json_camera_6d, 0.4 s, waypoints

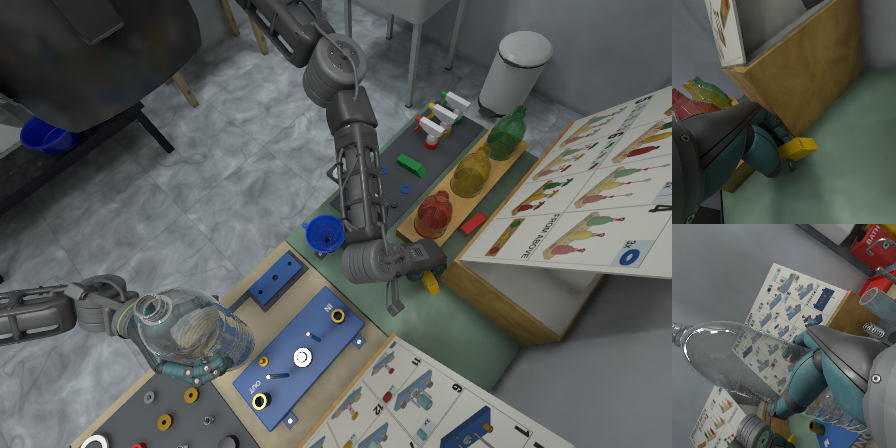R -181 159 467, 95 -32 -6, 27 89 -36, 74, tips 12 3 124, 21 92 125, 4 92 125, -12 94 121. L 198 109 700, 22 42 88, -88 47 0, 20, tips 15 -29 125, 24 -64 126, 6 -64 126, -10 -40 66. Base. Camera 710, -9 -41 -91
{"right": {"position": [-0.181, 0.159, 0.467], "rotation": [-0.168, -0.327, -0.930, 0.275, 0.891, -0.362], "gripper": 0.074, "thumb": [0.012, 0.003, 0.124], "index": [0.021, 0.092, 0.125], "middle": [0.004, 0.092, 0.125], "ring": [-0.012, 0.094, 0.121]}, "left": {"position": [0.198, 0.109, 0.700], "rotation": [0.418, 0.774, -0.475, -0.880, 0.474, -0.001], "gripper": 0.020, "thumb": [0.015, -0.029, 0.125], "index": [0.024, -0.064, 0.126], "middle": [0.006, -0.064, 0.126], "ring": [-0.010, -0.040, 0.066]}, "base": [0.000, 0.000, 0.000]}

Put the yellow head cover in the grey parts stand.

{"right": {"position": [-0.182, 0.159, 0.467], "rotation": [-0.170, -0.332, -0.928, 0.275, 0.888, -0.368], "gripper": 0.060, "thumb": [0.014, 0.027, 0.123], "index": [0.021, 0.078, 0.125], "middle": [0.005, 0.085, 0.125], "ring": [-0.012, 0.091, 0.122]}, "left": {"position": [0.183, 0.089, 0.660], "rotation": [0.413, 0.773, -0.482, -0.881, 0.473, 0.002], "gripper": 0.003, "thumb": [0.017, -0.054, 0.117], "index": [0.022, -0.052, 0.122], "middle": [0.006, -0.054, 0.121], "ring": [-0.010, -0.041, 0.061]}, "base": [0.000, 0.001, 0.000]}
